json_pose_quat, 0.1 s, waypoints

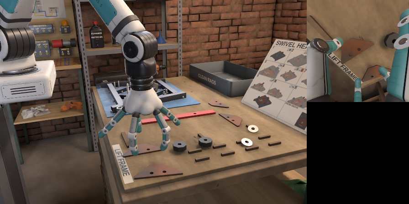R 409 -358 63, 0 3 -100, -1 -100 -3, 112, tips 0 -64 147, 112 -36 129, 38 52 147, -37 52 147, -113 -37 129. Base. Camera 258 -982 394, 26 91 -33, 96 -29 -4
{"arm": {"position": [0.409, -0.358, 0.063], "rotation": [0.017, -1.000, 0.004, 0.001], "gripper": 0.112, "thumb": [0.000, -0.064, 0.147], "index": [0.112, -0.036, 0.129], "middle": [0.038, 0.052, 0.147], "ring": [-0.037, 0.052, 0.147], "little": [-0.113, -0.037, 0.129]}, "base": [0.000, 0.000, 0.000]}

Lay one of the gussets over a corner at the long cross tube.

{"arm": {"rotation": [0.017, -1.000, 0.008, -0.001], "gripper": 0.113, "thumb": [0.000, -0.065, 0.147], "index": [0.112, -0.036, 0.130], "middle": [0.038, 0.053, 0.147], "ring": [-0.038, 0.052, 0.147]}}
